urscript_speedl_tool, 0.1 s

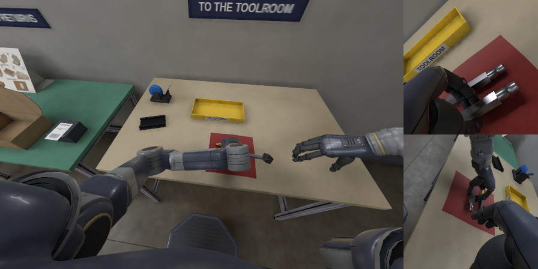R 378 419 196, -6 100 2, -95 -6 32, 96, tips 15 -12 123, 21 106 124, 4 106 125, -13 107 122, -28 104 102. L 136 548 301, 1 100 5, -15 5 -99, 15, tips 14 -32 124, 23 -62 125, 6 -62 125, -10 -43 56, -22 -42 51. Base. Head 9 53. Camera 569, 0 80 60, 100 0 0

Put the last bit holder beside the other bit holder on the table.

speedl(in_tool([0.000, 0.000, 0.000, 0.00, 0.00, 0.00]), a=5) # right
rq_move(0) # right
set_thumb([0.000, 0.000, 0.000]) # right
set_index([0.000, 0.000, 0.000]) # right
set_middle([0.000, 0.000, 0.000]) # right
set_ring([0.000, 0.000, 0.000]) # right
set_little([0.000, 0.000, 0.000]) # right
speedl(in_tool([0.000, 0.000, 0.000, 0.00, 0.00, 0.00]), a=5) # left
rq_move(254) # left
set_thumb([0.000, 0.000, 0.000]) # left
set_index([0.000, 0.000, 0.000]) # left
set_middle([0.000, 0.000, 0.000]) # left
set_ring([0.000, 0.000, 0.000]) # left
set_little([0.000, 0.000, 0.000]) # left
set_base([0.000, 0.000, 0.00])
set_head([0.00, 0.00])
